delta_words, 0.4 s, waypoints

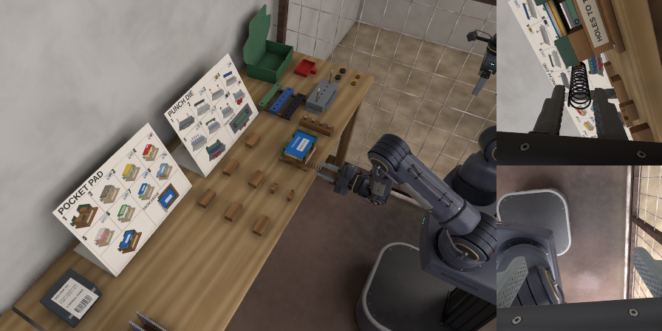R 792 843 1079, 0 100 0, 50 0 86, 110. L 273 1129 928, -87 1 50, -23 88 -41, 29. Base. Camera 1196, 0 77 64, 100 0 0

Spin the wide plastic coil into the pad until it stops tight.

R right 0 tipaway 0 L right 0 tipaway 47 tipright 27 B500500500
